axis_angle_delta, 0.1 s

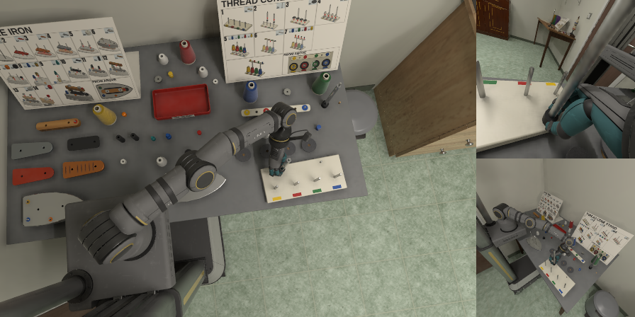R 202 -486 35, -24 -29 -93, -76 65 0, 16, tips 8 25 103, 18 54 105, 4 54 105. Base. Camera 48 -312 1095, 19 -3 -98, -15 -99 0

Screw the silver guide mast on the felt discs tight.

position: 0.0 0.1 0.0; rotation: 0.20 0.34 -0.92 0.3; gripper: 0.4; thumb: -0.1 -0.1 0.0
base: 0.0 0.0 0.0
